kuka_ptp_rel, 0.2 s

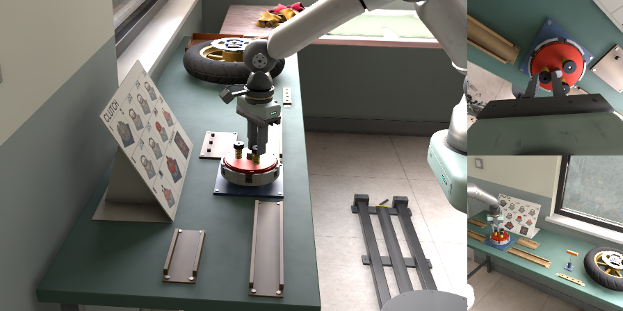R joints -28 40 -23 89 18 55 -39, 601 129 107, 0 0 -100, 63 -78 0, 24. Torso joints 487. Base. Camera 586 1380 700, 5 -90 -44, -100 -6 2

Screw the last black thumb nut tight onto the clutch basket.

PTP_REL {A1 -3.22, A2 0.96, A3 -4.91, A4 0.12, A5 3.94, A6 0.70, A7 21.19}
GRIP(13.4)
